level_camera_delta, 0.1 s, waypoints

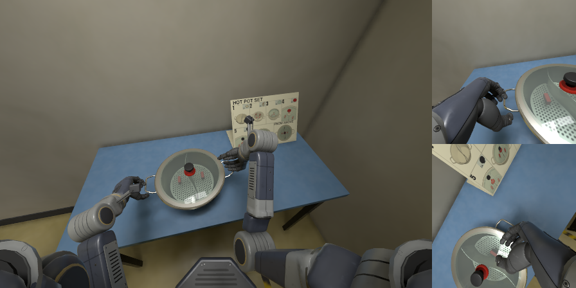R 31 514 392, -81 56 16, 58 75 32, 27, tips 15 27 124, 21 68 125, 4 71 125, -12 71 121, -27 73 109. L -283 560 275, 29 91 31, 55 11 -83, 34, tips 15 -23 124, 21 -71 125, 4 -73 125, -12 -71 122, -28 -73 109. Base. Head 0 47. Camera 1489, 0 73 68, 100 0 0

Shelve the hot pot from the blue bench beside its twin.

R544506502493524536505t500496500i500502500m500499500r500500500l500500500 L488499501494475461491t500495500i500502500m500502500r500500500l500500500 E498498
